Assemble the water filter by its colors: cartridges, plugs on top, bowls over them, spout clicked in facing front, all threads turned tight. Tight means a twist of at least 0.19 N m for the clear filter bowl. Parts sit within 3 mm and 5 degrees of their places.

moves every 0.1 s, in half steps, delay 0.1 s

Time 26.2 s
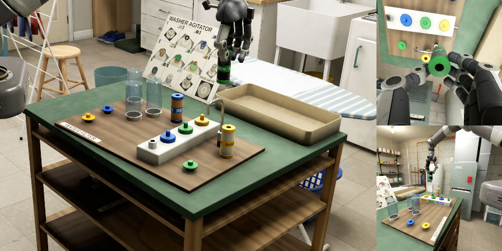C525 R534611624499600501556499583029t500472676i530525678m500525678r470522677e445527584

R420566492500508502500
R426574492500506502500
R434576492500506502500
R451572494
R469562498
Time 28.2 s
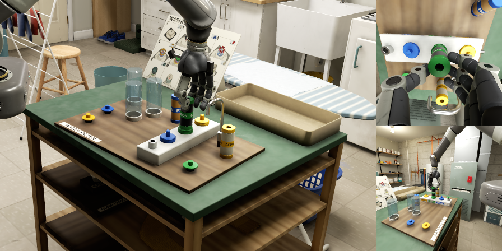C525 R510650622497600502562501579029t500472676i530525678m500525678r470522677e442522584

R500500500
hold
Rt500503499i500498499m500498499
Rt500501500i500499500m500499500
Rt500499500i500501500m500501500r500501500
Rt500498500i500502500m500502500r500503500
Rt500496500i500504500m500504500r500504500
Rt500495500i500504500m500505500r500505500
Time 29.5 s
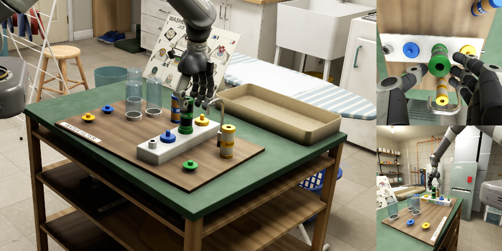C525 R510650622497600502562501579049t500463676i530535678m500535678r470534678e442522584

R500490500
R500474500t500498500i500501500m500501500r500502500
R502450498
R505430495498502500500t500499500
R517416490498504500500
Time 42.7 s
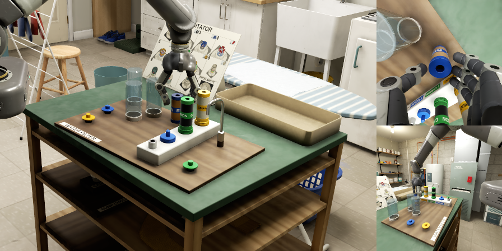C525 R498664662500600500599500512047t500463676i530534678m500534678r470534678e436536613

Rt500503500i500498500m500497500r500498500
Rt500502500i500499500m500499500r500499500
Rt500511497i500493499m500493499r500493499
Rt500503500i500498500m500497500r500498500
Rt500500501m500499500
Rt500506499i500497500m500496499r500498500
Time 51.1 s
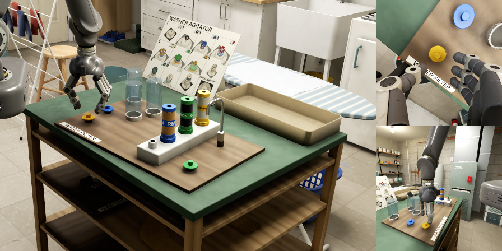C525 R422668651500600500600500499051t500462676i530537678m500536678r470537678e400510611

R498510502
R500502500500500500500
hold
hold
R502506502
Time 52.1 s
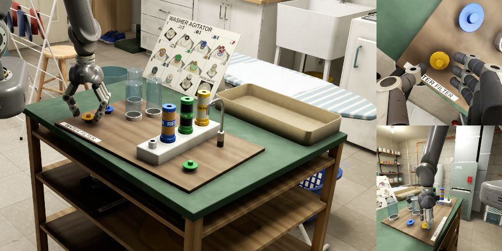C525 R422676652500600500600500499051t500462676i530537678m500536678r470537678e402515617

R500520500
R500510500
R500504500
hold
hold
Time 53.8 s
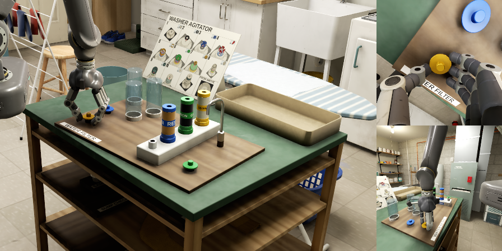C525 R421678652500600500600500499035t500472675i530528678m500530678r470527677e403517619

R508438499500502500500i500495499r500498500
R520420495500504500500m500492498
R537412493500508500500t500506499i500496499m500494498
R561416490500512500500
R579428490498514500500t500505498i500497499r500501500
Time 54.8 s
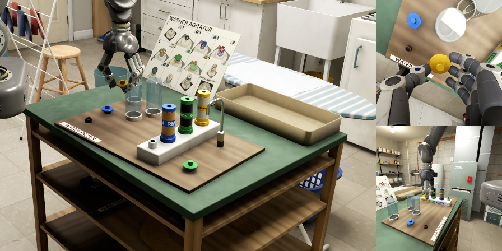C525 R457644647500600501597501475035t500471676i530528678m500529678r470527677e406505599

R607478484500520498500
R607480486500520498500t500504499
R607482486500522500500t500503499i500499499
R609484486500522500500
R609486484500520498500
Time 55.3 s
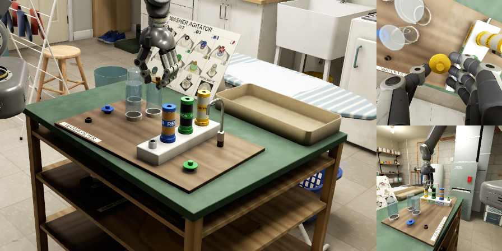C525 R486638643499600500590501456035t500471676i530528678m500529678r470527677e418512601

R607486484500520498500t500505499i500498500
R603488486500520498500t500506499m500495499
R595492488500520498500t500506498m500494498r500499500
R579498490502516500500
R558504492502512500500t500504499m500495499r500500501
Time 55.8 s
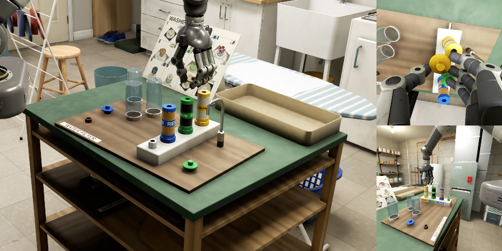C525 R511636640500600500581500441034t500472676i530528678m500529678r470527677e430521603

R533508494t500503499
R516508498500502498500r500501500
hold
hold
Rt500503499
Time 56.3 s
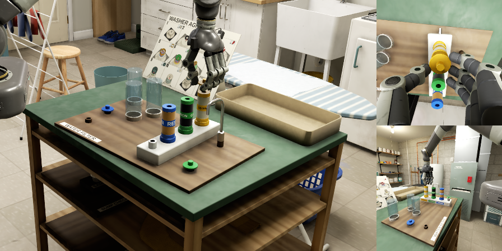C525 R518637639500600500579500438035t500471676i530528678m500529678r470527677e435527603

Rt500504499
R498502500
R498508500t500505499r500499500
R500512500
R500518502
R500518500
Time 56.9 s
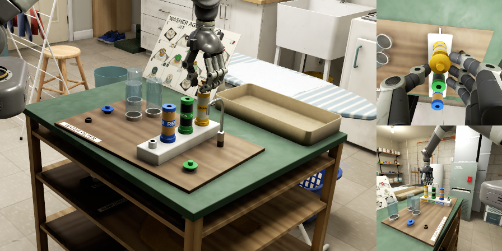C525 R518639639500600500579500438035t500471676i530528678m500529678r470527677e436528604

R500514500
R500508500t500503499r500501500
R500506500
hold
hold
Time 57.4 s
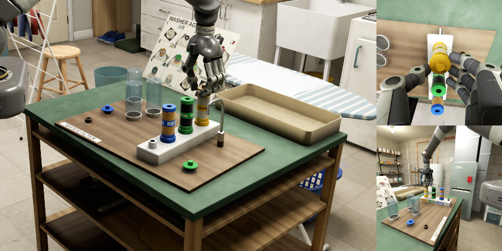C525 R518642639500600500579500438035t500471676i530528678m500529678r470527677e436529604

Rt500502500i500499500m500498499
Rt500500501i500499500m500499500
Rt500498500i500502500m500502500r500501500
Rt500497500i500503500m500503500r500503500
R500502500t500496499i500505500m500504500r500505500
Rm500504500r500503500
Rt500497500m500501500r500502500
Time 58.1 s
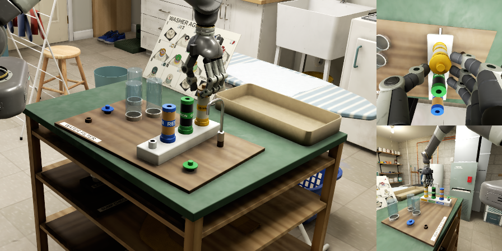C525 R518643639500600500579500438042t500468676i530531678m500533678r470531677e436529604

Rr500501500
R500496500
R500490500t500499500
R502482502r500501501
R505474505
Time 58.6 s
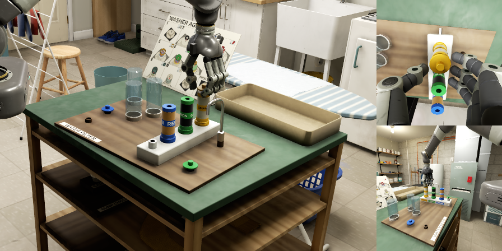C525 R518641639500600500579500438045t500465676i530533678m500533678r470532678e436528604

R509476509t500509500i500491500m500491500r500493501
R509486511500502500500t500512500i500488500m500487500r500488500
R509494509t500505499i500497499m500497499r500497499
R505498505t500502500i500498500m500497500r500497500
Rt500502499i500498499m500498499r500498499
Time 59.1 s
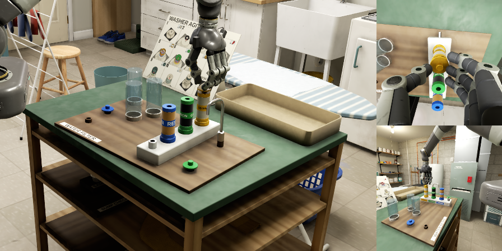C525 R520637642500600500578500438030t500473675i530526678m500526678r470526678e437529605

Rt500509498i500493499m500493499r500493499
Rt500501500i500499500m500499500r500499500
Rt500505499i500498500m500497500r500497500
Rt500511496i500494498m500494498r500494498
Rt500502501i500497500m500497500r500497500
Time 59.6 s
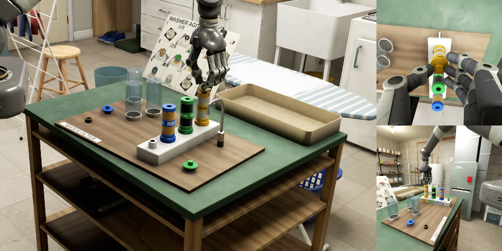C525 R520637642500600500578500438020t500478675i530522677m500521678r470522678e437529605

Rt500501502i500497501m500497501r500497501
Rt500496502i500502501m500502501r500502501
Rt500513495i500493498m500493498r500493498
Rt500500501i500500501m500499500r500499500
Rt500510496i500494498m500494498r500494498
Rt500509497i500495499m500494499r500495499
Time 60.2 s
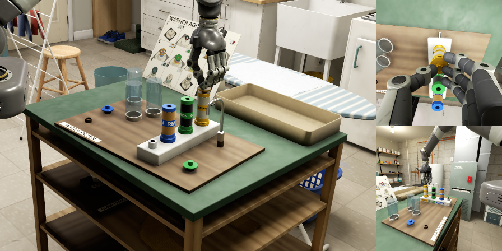C525 R520637642500600500578500438007t500485674i530516677m500516677r470516677e437529605

R500502500t500506498i500497499m500496499r500497499
R500508500t500500501m500499500r500500501
R500516498t500495502i500502501
R500520498t500496502
R500522498498500500500t500497502m500500501
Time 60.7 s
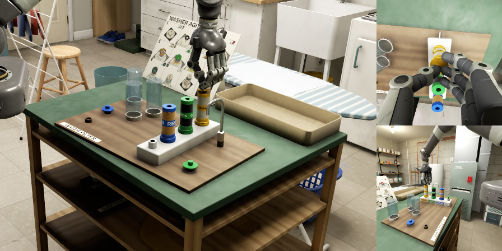C525 R520638642500600500578500438000t500490672i530513676m500513677r470513677e437530605

R502524498t500496502i500502501m500502501r500502500
R502530498i500501501m500501501r500501501
R500534498t500494503
R498534500
R500534500
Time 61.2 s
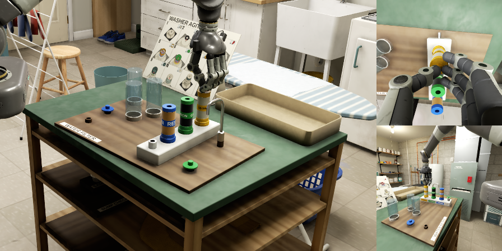C525 R520640641501600500578500438001t500492670i530515678m500516678r470515678e438531605

R500534498t500492505i500501500
R500534498
hold
R500532498t500491505m500499500r500501500
R500522498t500490506i500501500m500500499
R498508498t500487506i500504500m500503500r500505500
R494482501t500477505i500513500m500513500r500514500
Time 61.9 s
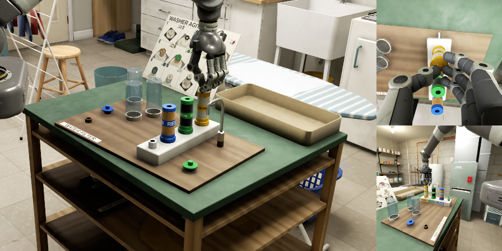C525 R520640641501600500578500438002t500491671i530516678m500516678r470515678e437531605

R483456506500502500500t500468504i500520500m500520500r500520500
R466442515500506500500t500474502m500517500r500517500
R446444519500508500500t500487501
R427464528498512500500t500496500
R412482534498516500500
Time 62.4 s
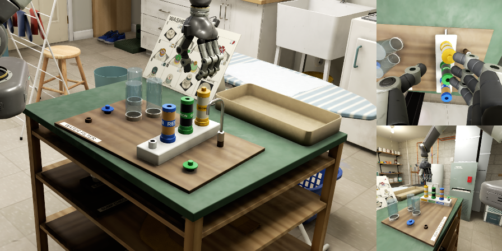C525 R509628646500600500574500433052t500460676i530536678m500536678r470536678e427520605

R404498537500516500500t500501500
R402506537500516502500
R402512537500516502500
R404514539500516500500
R402514537498516500500
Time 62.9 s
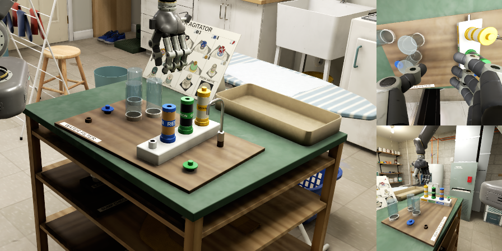C525 R482629656501600500562500422052t500461676i530537678m500536678r470536678e411512607

R404512537498516502500
R404512537500516502500
R404514537500516500500
R402514537500516500500
R402514537500516502500
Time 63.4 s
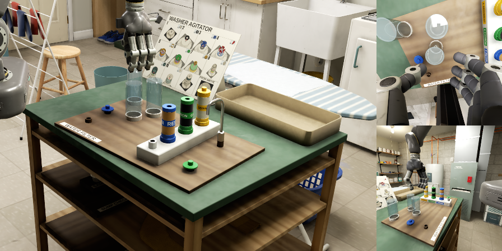C525 R455633666501600500549499413052t500461676i530537678m500536678r470536678e397508609

R406516537500516502500
R412520534500514500500
R427532526500512500500
R446546519500508500500
R471564512500504502500
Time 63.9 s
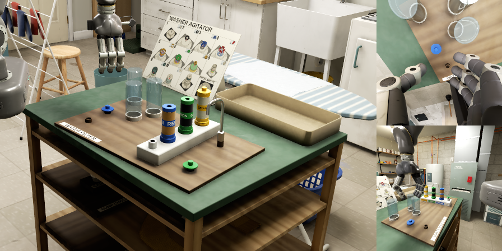C525 R434641674501600499538499408052t500461676i530537678m500536678r470536678e388509613

R489578506500502502500
R500588500
R502592498
R500580498
R500562500
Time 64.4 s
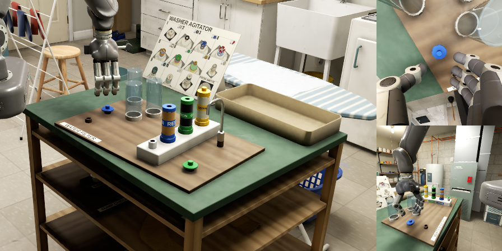C525 R432664675500600499537499407052t500461676i530537678m500536678r470536678e393519625

R500540500
R500524500
hold
R500502498
hold
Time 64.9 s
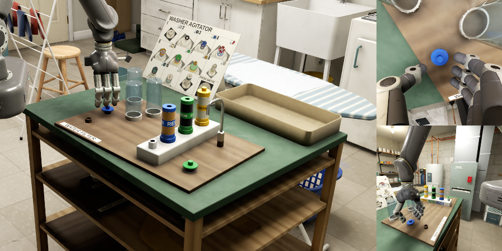C525 R432670675500600499537500407052t500461676i530537678m500536678r470536678e394523628

hold
R502506500
R504512501502500500500
R502524502
R500532500
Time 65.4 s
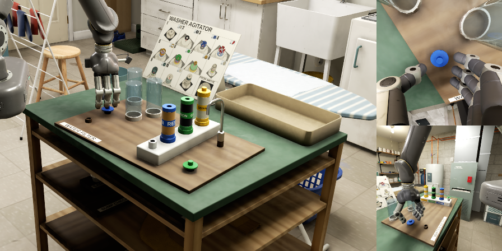C525 R432673675500600500537500407052t500461676i530537678m500536678r470536678e396524629

R500532500
R500526500
R500518498
R500512498
hold
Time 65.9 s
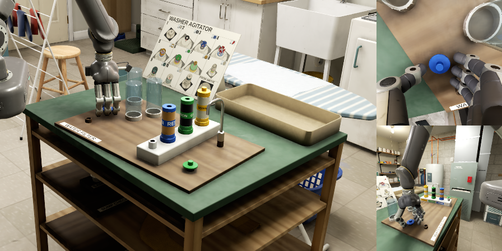C525 R432679675500600500537500407052t500461676i530537678m500536678r470536678e397528632

R500500500
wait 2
Rt500504500i500496500m500496500r500496500
Rt500505500i500490500m500495500r500495500
Rt500505500i500495500r500495500
Rt500505500i500495500m500495500r500495500
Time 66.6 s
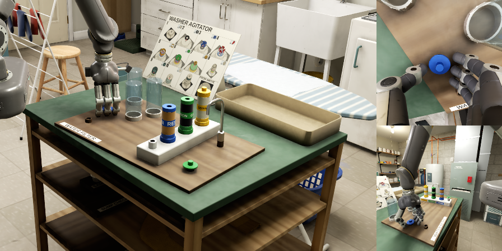C525 R432679675500600500537500407047t500464676i530533678m500534678r470534678e397528632

Rt500505500i500497500m500495500r500495500
Rt500501500i500500501m500501500r500499500
Rt500506498i500497499m500498499r500497499
Rt500511497i500495499m500495499r500495499
R500498500t500508498i500495499m500495499r500496499
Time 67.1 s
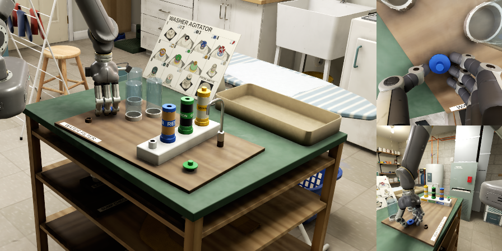C525 R432679675500600500537500407038t500469676i530529678m500530678r470529678e397528632

R500490500t500507498m500495499
R502476500t500507498i500495499m500494499r500498499
R500456498t500509498i500494499m500493499
R500436498t500508498r500498500
R498416500t500508498m500492498r500498500
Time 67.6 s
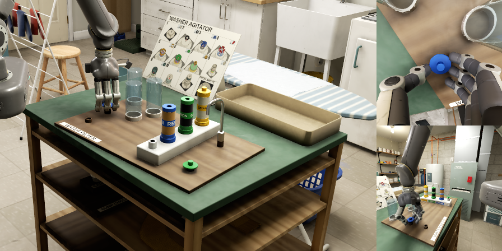C525 R432674675500600500537500407034t500472675i530527678m500530678r470524677e396525630

R500402500i500493498
R500404500
R502412498t500507498i500494498
R511428489t500506499m500493499
R523444475t500505499i500495499m500494499r500501501
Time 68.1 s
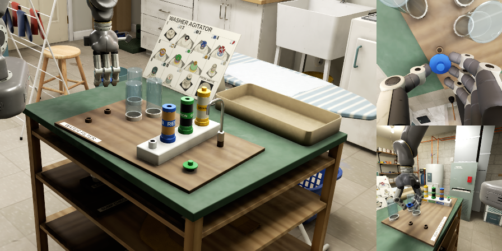C525 R432650675500600501537501407034t500472675i530527678m500529678r470523677e389512618

R538462453i500496499
R552474437t500504499i500497499m500496499r500502500
R563484425498502500500t500503499i500498499m500497499r500502500
R566492421t500502499r500502500
R566494419t500502500i500498500
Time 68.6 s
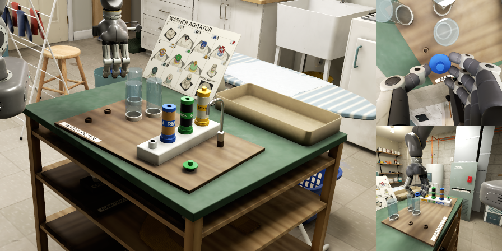C525 R444639661500600500537500407035t500471676i530527678m500529678r470524677e392505607

R566494421t500504499i500497500m500495499
R566494419t500507498i500496499m500494499r500498500
R566492421t500508498i500495499
R564494421i500496499
R564494421t500506499m500495499
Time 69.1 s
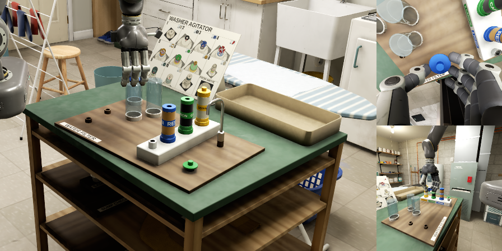C525 R462638639500600500537500407035t500471676i530527678m500529678r470524677e400503599

R566494419t500504499i500497499m500496499r500501500
R566496419t500503499i500498499r500502500
R565498423t500502499m500497499
R561498427
R550500439i500498500
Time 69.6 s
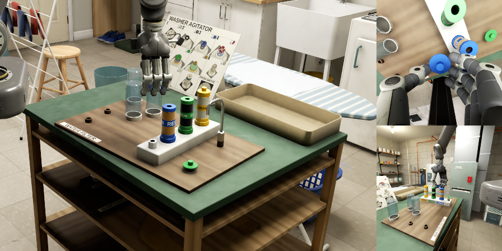C525 R482636615500600500537500407035t500470676i530527678m500529678r470525677e411504592

R538502453500500498500t500505499m500496499
R526504468t500507499i500497500m500495499r500499500
R516506482t500507498i500496499
R507504493
Rt500504499i500497499m500496499
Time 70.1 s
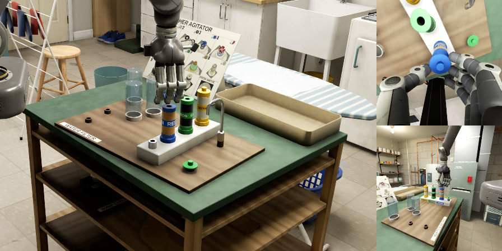C525 R490637606500600500537500407035t500471676i530527678m500529678r470524677e415505591

Rt500503499r500501500
Rt500502499i500498499
hold
R500508500
R500516500t500505499i500497499r500499500
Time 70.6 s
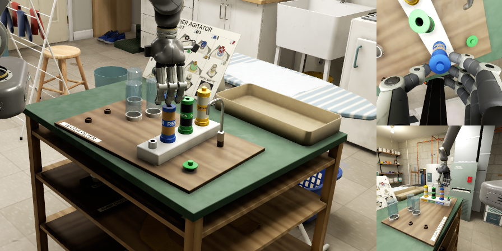C525 R490637606501600500537500407035t500470676i530527678m500529678r470525677e415505591

R500520502t500508499i500496500m500495499r500498500
R500518500t500508498i500496499m500494498
R500514500
R500508500t500505499i500496499m500495499
R500504500t500503499i500497499m500496499r500501500
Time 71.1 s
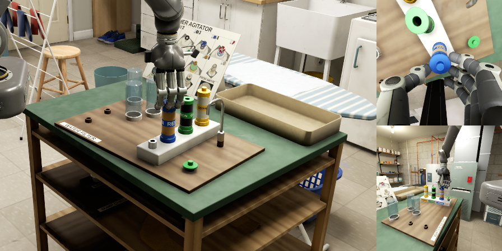C525 R490642606500600500537500407034t500471676i530527678m500529678r470523677e417507592

Rt500502499i500498499m500497499
Rt500501500i500499500m500499500
Rt500499500i500501500m500501500
Rt500498500i500502500m500502500r500502500
Rt500497500i500504500m500503500r500503500
Rt500496500i500504500m500504500r500505500
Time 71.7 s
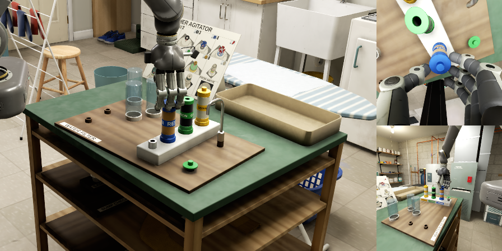C525 R490642606501600500537500407037t500470676i530528678m500530678r470525677e417507592

Ri500504500
Rt500497500m500501500r500505500
R500498500
R500492500m500499500r500503501
R500486500
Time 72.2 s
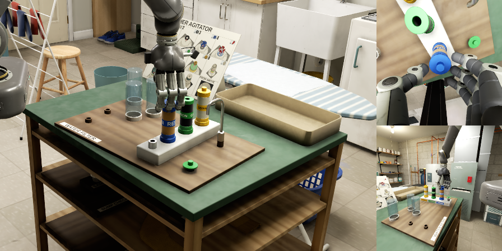C525 R490642606501600500537500407045t500466676i530533678m500534678r470531677e417507592

R504478501
R510474503t500504500i500496500m500496500r500496500
R515482504t500512500i500488500m500488500r500488500
R515492504m500488500
R508498503t500503500i500499500m500499500r500498500
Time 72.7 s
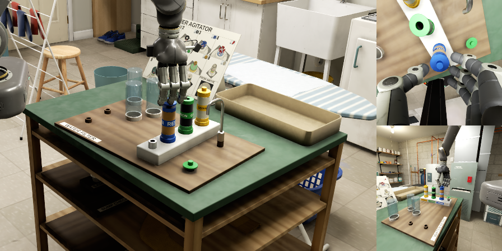C525 R492637606501600500537500407038t500468676i530529678m500529678r470529678e416506591

Rt500508498i500496499m500496499r500495499
Rt500503500i500499500m500498500r500498500
Rt500509498i500494499m500494499r500494499
Rt500501500i500498500m500498500r500498500
Rt500502500i500496500m500496500r500497500
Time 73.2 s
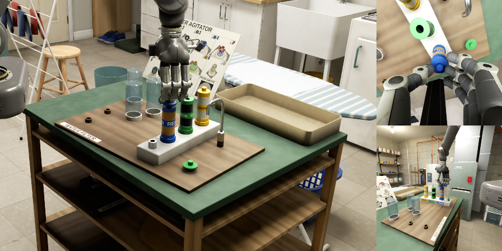C525 R493637607501600500537500407020t500478675i530522678m500521678r470521678e416507592

Rt500499501i500500501m500500501r500501500
Rt500511496i500495498m500495498r500494498
Rt500501501i500498500m500498500r500498500
Rt500508497i500495499m500494499r500495499
Rt500496502i500500501m500500501r500501501
Rt500506498i500498499m500498499r500497499
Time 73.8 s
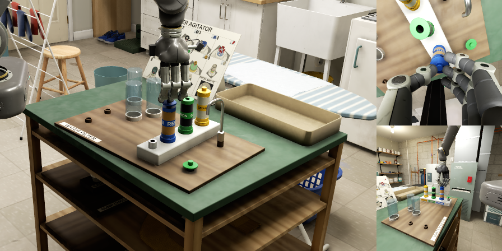C525 R493637607501600500537500407007t500485674i530516677m500516677r470515677e416507592

Rt500496502i500501501m500502501r500502501
R500508500498500502500
R502514500t500495502
R502518500
R500518500t500498501
R498520500
